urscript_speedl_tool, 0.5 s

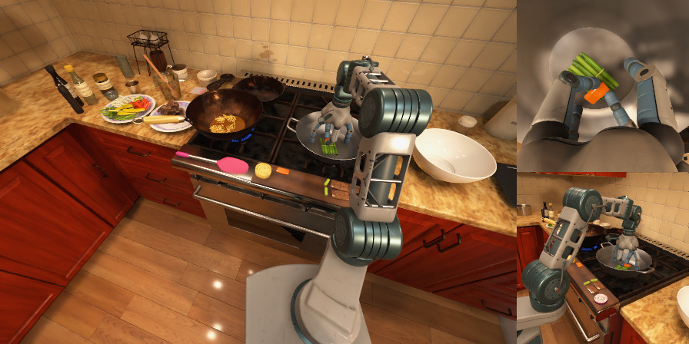R 281 550 622, 0 100 1, 5 -1 100, 18, tips 0 -19 156, 61 0 165, 0 18 156, -75 0 162. Base. Camera 1529, 0 78 63, 100 0 0

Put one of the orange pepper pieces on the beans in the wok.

speedl(in_tool([0.000, 0.000, 0.000, 0.00, 0.00, 0.00]), a=5)
rq_move(194)
set_thumb([0.000, 0.000, 0.003])
set_index([0.011, 0.000, -0.007])
set_middle([0.000, 0.018, 0.003])
set_ring([-0.004, 0.000, -0.005])
set_base([0.000, 0.000, 0.000])
